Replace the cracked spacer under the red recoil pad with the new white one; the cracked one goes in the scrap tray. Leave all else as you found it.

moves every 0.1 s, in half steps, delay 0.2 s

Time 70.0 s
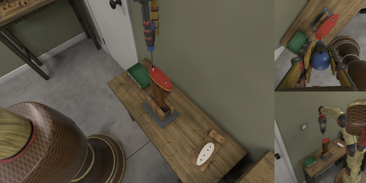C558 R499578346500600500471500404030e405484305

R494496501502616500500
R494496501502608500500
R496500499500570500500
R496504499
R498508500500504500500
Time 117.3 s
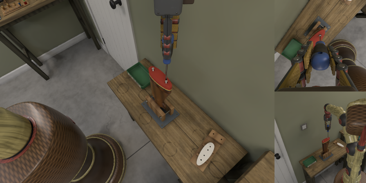C558 R511578330500600500460500408030e411487301

R496496499500616500500
R496496501500608500500
R494498501502570500500
R496504499
R496508499
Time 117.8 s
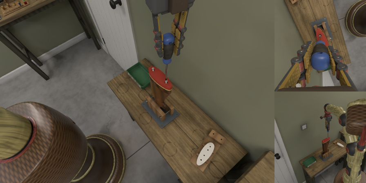C558 R511578330499600500402499478030e412487301

R498510498
R496506501500500500500
R496506501
hold
hold
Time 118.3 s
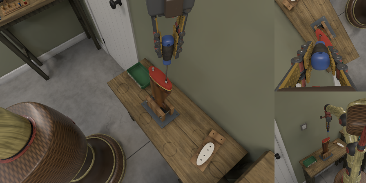C558 R511579330500600500401500490030e412487301

R498506498500452502500
R498506498500404500500
R496506501498384500500
R496506501498382500500
R496506501498382500500
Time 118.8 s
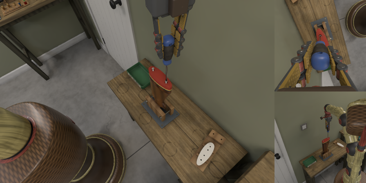C558 R511579330500600500409500458030e412487301

R496506499500382500500
R496506499500382500500
R496506501498382500500
R496506501498382500500
R496506501498380500500
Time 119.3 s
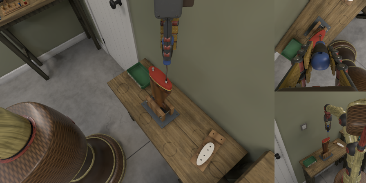C558 R511579330500600500503500400030e412487301

R496506499498380500500
R496506499498382498500
R494506499498382498500
R494506499498382498500
R496506499498382500500
